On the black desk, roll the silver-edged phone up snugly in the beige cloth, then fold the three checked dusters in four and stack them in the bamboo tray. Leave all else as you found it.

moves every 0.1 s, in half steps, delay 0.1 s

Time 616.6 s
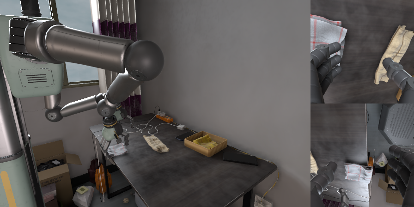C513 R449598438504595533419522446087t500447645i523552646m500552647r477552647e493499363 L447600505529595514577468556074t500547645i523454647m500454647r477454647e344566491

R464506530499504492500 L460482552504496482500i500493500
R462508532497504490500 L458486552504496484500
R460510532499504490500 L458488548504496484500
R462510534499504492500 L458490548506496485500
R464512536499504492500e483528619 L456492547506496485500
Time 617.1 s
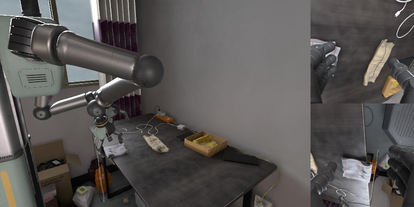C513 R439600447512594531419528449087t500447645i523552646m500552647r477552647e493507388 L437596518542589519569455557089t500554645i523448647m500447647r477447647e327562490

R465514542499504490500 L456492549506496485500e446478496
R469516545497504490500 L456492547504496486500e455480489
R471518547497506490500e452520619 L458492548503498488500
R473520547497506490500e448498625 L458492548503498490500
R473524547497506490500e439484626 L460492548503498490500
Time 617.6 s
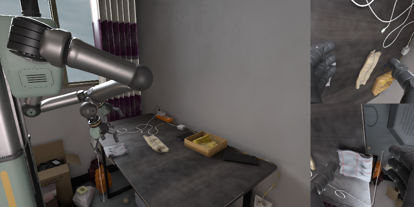C513 R431605459522593529420534452087t500447645i523552646m500552647r477552647e482513421 L426594532552582523561445557089t500554645i523448647m500447647r477447647e315557488

R474528549497506490500e435486609 L460494548503498490500e466480502
R476530548499504490500e435506577 L463494542503496490500
R477532546499504490500 L468494537503496490500
R479536544497504490500 L475494527503498490500
R479538542497506490500 L482496518503498490500
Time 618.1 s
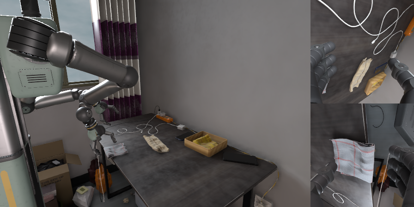C513 R425614473533591526421541454087t500447645i523552646m500552647r477552647e464515442 L417593543559576526554438557089t500554645i523448647m500447647r477447647e306551487

R482540536499506490500 L489498511503498492500
R486544531499504490500e450536516
R494540521499502492500e468542496
R502534514e486540482
R507526509500500498500e498530480
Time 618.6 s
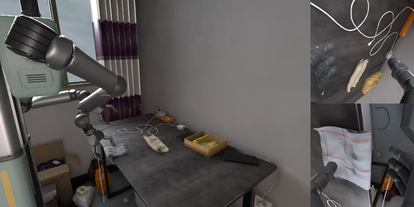C513 R423625481541588523423547456087t500447645i523552646m500552647r477552647e453525444 L415593545561574528552436557089t500554645i523448647m500447647r477447647e305550485

R511518505e504520480
R508508503e506510487
hold
hold
R500498498
hold
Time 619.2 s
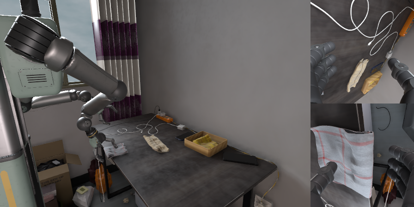C513 R424628482541588523424547456087t500447645i523552646m500552647r477552647e454528441 L415593545561574528552436557089t500554645i523448647m500447647r477447647e305550485

hold
R501498494 L501496494
hold
hold
hold
R507498505
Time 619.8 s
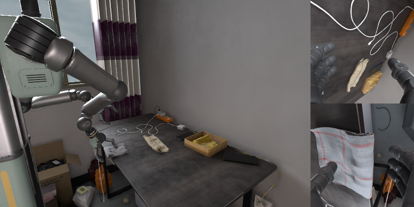C513 R424628481541588523424547456087t500447645i523552646m500552647r477552647e454528441 L415592544561574528552436557089t500554645i523448647m500447647r477447647e305550485

R515498512502502500500e511502491
R519496512e514504485
R519496510t500505500i500498500m500499500r500498500e514502485
R517496510t500509500i500494500m500495500r500495500e513502487
R511496505t500507500e509504489
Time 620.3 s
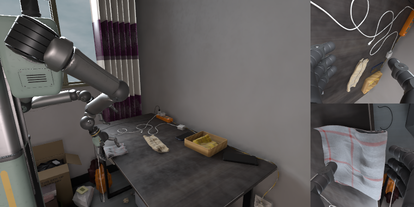C513 R429628485541588523423547457085t500449645i523551646m500552647r477551647e457529438 L415592545561574528552436557089t500554645i523448647m500447647r477447647e305550485

R506490503t500503500i500494500m500495500r500495500e507502493
R502486500i500494500m500495500r500495500
R498482498i500495500m500495500r500495500
R496482496t500501500i500495500m500495500r500495500
R494484495t500503500i500495500m500495500r500495500
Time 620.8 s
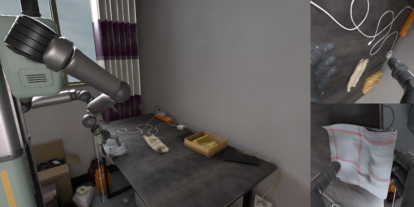C513 R430625485541588523423547457073t500453645i523543646m500544647r477544647e458529437 L415592545561574528552436557089t500554645i523448647m500447647r477447647e305550485

R494486495i500495500m500495500r500495500
R494486495t500504500i500495500m500495500r500495500
R494488495t500505500i500495500m500495500r500495500
R494492495t500505500i500495500m500495500r500495500
R494496495t500505500i500495500m500495500r500495500
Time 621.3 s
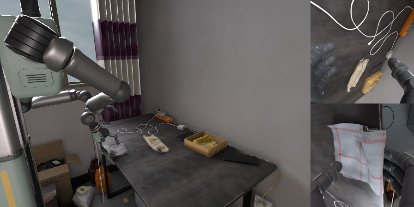C513 R429621485541588523423547457062t500457645i523536646m500537647r477537647e458528437 L415592545561574528552436557089t500554645i523448647m500447647r477447647e305550485

Rt500505500i500495500m500495500r500495500
R500498498t500505500i500495500m500495500r500495500
Rt500505500i500495500m500495500r500495500
R500500498t500505500i500495500m500495500r500495500
R498502498t500505500i500495500m500495500r500495500
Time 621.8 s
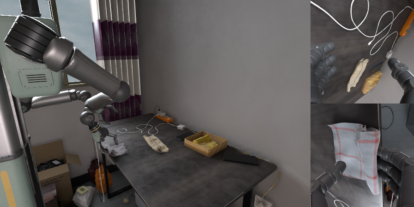C513 R428621485541588523423547457049t500464645i523529646m500530647r477531647e458529437 L415592545561574528552436557089t500554645i523448647m500447647r477447647e305550485

R494502497t500505500i500495500m500495500r500495500
R494502495t500505500i500495500m500495500r500495500
R495502493t500505500i500495500m500495500r500495500
R495502493t500505500i500495500m500495500r500495500
R494502495t500505500i500495500m500495500r500495500
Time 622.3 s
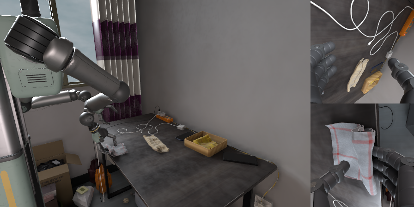C513 R427622484541588523423547457035t500470645i523522646m500523647r477524647e457529437 L415592545561574528552436557089t500554645i523448647m500447647r477447647e305550485

R494502495t500505500i500495500m500495500r500495500
R494502495t500505500i500495500m500495500r500495500
R494500495t500505500i500495500m500495500r500495500
R494500495t500505500i500495500m500495500r500495500
R494502495t500505500i500495500m500495500r500495500
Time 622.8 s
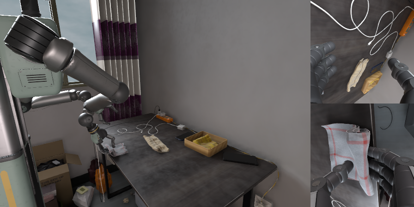C513 R426623483541588523423547457022t500477645i523515647m500516647r477517647e456530437 L415592545561574528552436557089t500554645i523448647m500447647r477447647e305550485

R494502495t500505500i500495500m500495500r500495500
R494502495t500505500i500495500m500495500r500495500
R494502495t500505500i500495500m500494500r500495500
R494500495t500505500i500495500m500494500r500494500
R494500495t500505500i500495500m500494500r500494500
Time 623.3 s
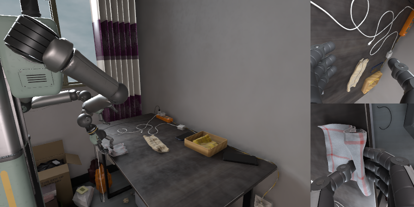C513 R425624482541588523423547457006t500484645i523507647m500508647r477509647e455531437 L415592545561574528552436557089t500554645i523448647m500447647r477447647e305550485

R493502495t500505500i500495500m500494500r500494500
R494502495t500505500i500495500m500494500r500494500
R496500498t500506500i500495500r500494500
R498500498t500507499
Rt500506498i500497499m500494498r500497499
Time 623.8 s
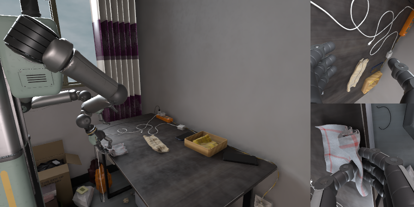C513 R424624482541588523423547457001t500486646i523502647m500506649r477502647e454532437 L415592545561574528552436557089t500554645i523448647m500447647r477447647e305550485

Rt500510496i500495498m500491496r500496498
Rt500512495m500490496r500495498
Rr500496498
hold
Ri500498499
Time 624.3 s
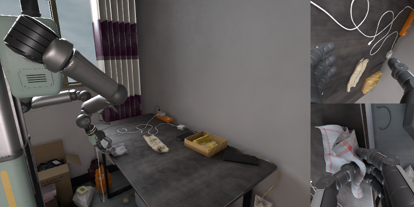C513 R424624482541588523423547457001t500488646i523498646m500506649r477497645e454532437 L415592545561574528552436557089t500554645i523448647m500447647r477447647e305550485

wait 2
R500494498
R500490498500500502500
R502486500e507486507
R504482500498498502500e509478513
R504478502498498502500e512470517
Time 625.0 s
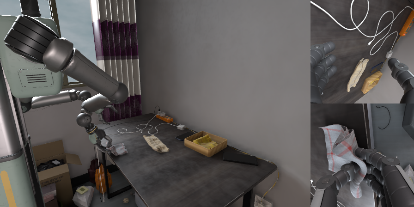C513 R424622482540589523423546456001t500488646i523498646m500507649r477497645e456529439 L415592544561574528552436557089t500554645i523448647m500447647r477447647e305550485

R506474503498498504500e514464518
R510470503498498504500e519462514
R512466503498500504500e519464510
R514462504498498504500e521460508
R516458504498496504500e525450511
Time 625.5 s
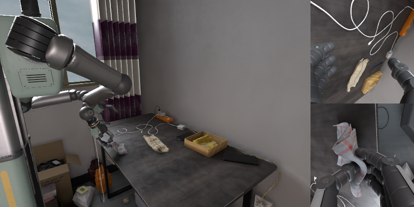C513 R427613484536591522422542454001t500488646i523498646m500507649r477497645e461519442 L415592545561574528552436557089t500554645i523448647m500447647r477447647e305550485

R519458506498498504500e525442513
R519458506498498504500e523438513
R520458504498496504500e523436511
R522460502498496504500e521436506
R524462503498498504500e520438502
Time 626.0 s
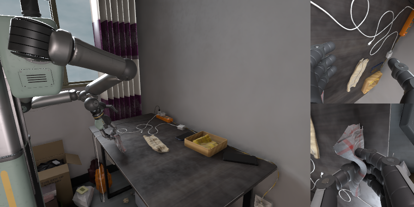C513 R432602486532592521422538451001t500488646i523498646m500507649r477497645e467502445 L415593545561574528552436557089t500554645i523448647m500447647r477447647e305550485

R528462505498498504500e523450493
R528466505498496504500e524460487
R532466506e521454488
R534468506500498502500e515446492
R534472506
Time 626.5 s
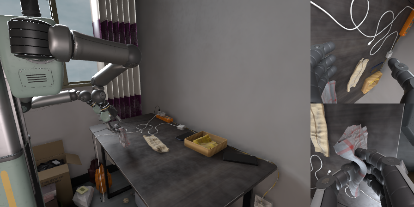C513 R441593488529594520422535448001t500488646i523498646m500507649r477497645e473488443 L415592545561574528552436557089t500554645i523448647m500447647r477447647e305550485

R536474504500498500500
R536474504500496500500
R536478502
R534482504
R528486503500500502500
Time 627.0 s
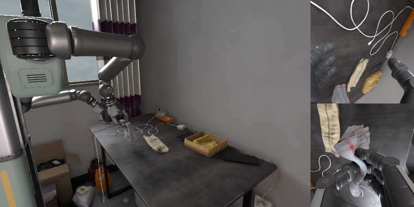C513 R450587490529594520423535447001t500488646i523498646m500507649r477497645e478482437 L415592544561574528552436557089t500554645i523448647m500447647r477447647e305550485

R524488503500498502500
R522490500
R518492498
R512494499
R508496499
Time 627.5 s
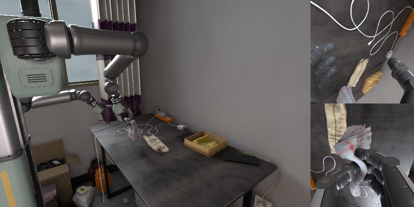C513 R456585491528594520423534446001t500488646i523498646m500507649r477497645e481480433 L415592544561574528552436557089t500554645i523448647m500447647r477447647e305550485

hold
hold
hold
hold
hold
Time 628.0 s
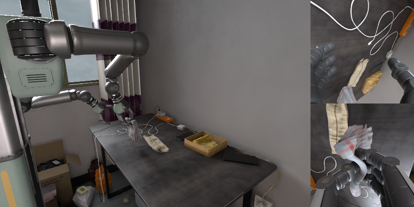C513 R456585491528594520423534446001t500488646i523498646m500507649r477497645e482480433 L415592545561574528552436557089t500554645i523448647m500447647r477447647e305550485

hold
hold
hold
hold
hold
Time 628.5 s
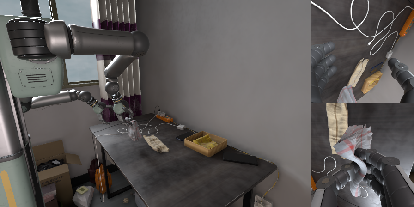C513 R456585491528594520423534446001t500488646i523498646m500507649r477497645e482480433 L415592545561574528552436557089t500554645i523448647m500447647r477447647e305550485

hold
hold
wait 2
B505500500
B517500500
B532500500
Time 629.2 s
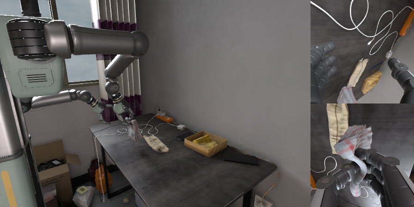C513 R458584491528594520423535446001t500488646i523498646m500507649r477497645e484480434 L417592545562574528552436556089t500554645i523448647m500447647r477447647e307550486

B542500500
B545500500
R506502501 B540500500
B528500500
B511500500
